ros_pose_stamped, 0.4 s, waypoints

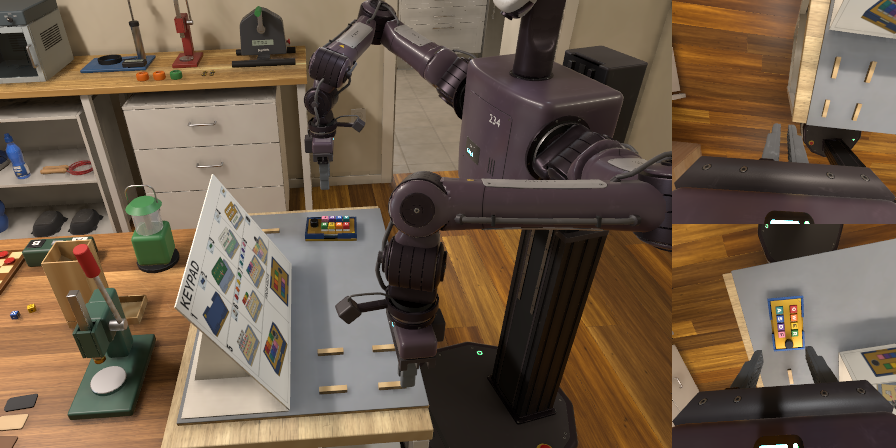R 407 -268 169, 0 0 -100, 28 96 0, 60. L 450 386 190, 0 0 -100, -18 -98 0, 10. Base. Camera 668 855 800, -20 -81 -56, -96 26 -3
right_pose: {position: {x: 0.4070, y: -0.2676, z: 0.1695}, orientation: {x: -0.142, y: -0.990, z: -0.001, w: 0.001}}
right_gripper: {position: 0.0601}
left_pose: {position: {x: 0.4500, y: 0.3855, z: 0.1903}, orientation: {x: -0.996, y: 0.088, z: -0.001, w: 0.000}}
left_gripper: {position: 0.0096}
base: {forward: 0.0000, left: 0.0000, turn_left: 0.000}

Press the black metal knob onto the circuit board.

finished: true
